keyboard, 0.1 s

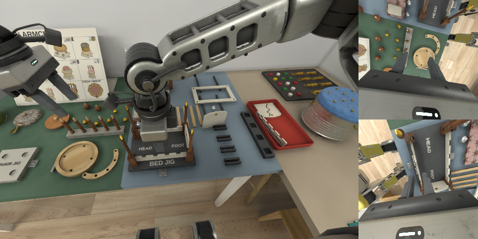R -51 323 203, 0 100 0, -10 0 100, 22. L -288 248 271, 20 98 2, 10 0 -99, 53. Base. Head -6 49. Camera 444, 0 75 66, 100 0 0

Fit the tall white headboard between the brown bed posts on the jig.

R> d11 r17 w8 L> a4 r3 w7 j3 z6
